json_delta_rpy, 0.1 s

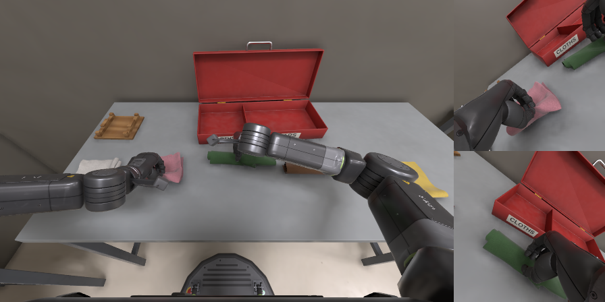R 473 -37 905, 1 6 -100, 100 0 1, 18, tips 15 30 124, 21 63 126, 4 63 125, -13 64 121, -28 66 110. L 385 223 914, 20 -4 -98, -98 0 -20, 0, tips 16 -43 122, 21 -56 125, 5 -54 124, -12 -52 122, -28 -54 109. Base. Head 0 49. Camera 83 1 1397, 64 0 -77, 0 -100 0

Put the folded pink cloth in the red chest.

{"left": {"position": {"x": 3.0, "y": -0.3, "z": 3.8}, "rotation": {"roll": 0.1, "pitch": 0.7, "yaw": 0.1}}}
